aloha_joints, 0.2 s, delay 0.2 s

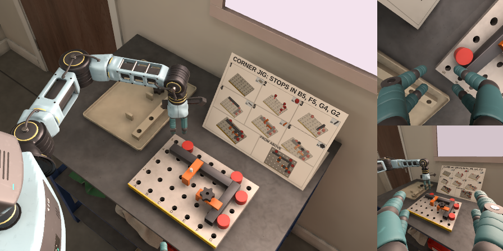R joints 21 36 7 126 -77 72 -117, 439 -129 321, 31 94 -15, 95 -32 -2, 112, tips 19 -66 131, 19 66 131, -19 66 131, -19 -66 131. L joints 91 71 -90 94 -89 91 -72, 479 391 106, 0 -1 -100, -10 -100 1, 44, tips 18 30 131, 19 -30 131, -19 -30 131, -19 30 131. Torso joints 682. Base. Camera 382 -401 1192, 10 58 -81, 99 -16 0
[1.592, 1.239, -1.573, 1.645, -1.558, 1.583, -1.264, 0.39, 0.018, 0.030, 0.131, 0.019, -0.030, 0.131, -0.019, -0.030, 0.131, -0.019, 0.030, 0.131, 0.366, 0.636, 0.124, 2.194, -1.339, 1.253, -2.046, 1.00, 0.019, -0.066, 0.131, 0.019, 0.066, 0.131, -0.019, 0.066, 0.131, -0.019, -0.066, 0.131, 0.682, 0.000, 0.000, 0.000]

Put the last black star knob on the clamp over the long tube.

[1.535, 1.382, -1.561, 1.426, -1.572, 1.549, -1.049, 0.39, 0.018, 0.030, 0.131, 0.019, -0.031, 0.131, -0.019, -0.030, 0.131, -0.019, 0.030, 0.131, 0.367, 0.636, 0.123, 2.193, -1.340, 1.253, -2.046, 1.00, 0.019, -0.066, 0.131, 0.019, 0.066, 0.131, -0.019, 0.066, 0.131, -0.019, -0.066, 0.131, 0.682, 0.000, 0.000, 0.000]
